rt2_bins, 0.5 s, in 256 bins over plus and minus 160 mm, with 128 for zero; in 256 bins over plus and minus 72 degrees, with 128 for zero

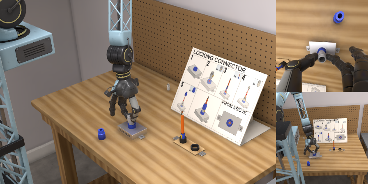R 449 -164 78, -1 -10 -99, 8 99 -10, 20, tips 0 -23 175, 30 94 176, 0 21 177, -30 94 176. Camera -577 -1513 1071, 55 69 -46, 75 -65 -8

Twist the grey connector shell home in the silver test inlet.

0 129 124 125 142 130 128 246 128 131 126 128 128 128 128 124 126 128 128 128
